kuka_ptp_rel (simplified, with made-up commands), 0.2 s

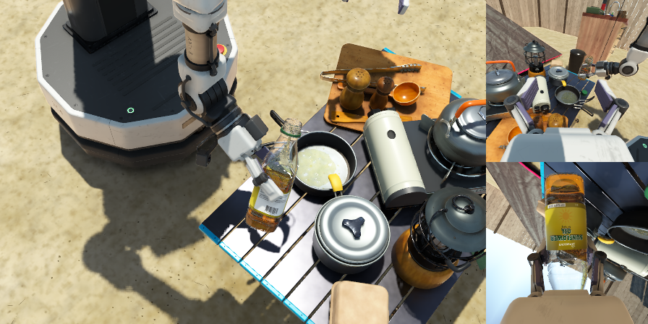R joints 99 -14 97 10 60 -35, 667 -146 537, 87 5 -48, -34 77 -53, 57. L joints 110 22 111 106 -80 1, 570 186 691, 59 -80 -7, -80 -60 10, 96. Torso joints 421. Camera 923 -522 1395, -34 36 -87, 69 73 4

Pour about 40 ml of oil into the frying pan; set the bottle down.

R: PTP_REL {A1 1.42, A2 4.81, A3 3.46, A4 -10.47, A5 -0.13, A6 7.84}
R: GRIP(53.4)
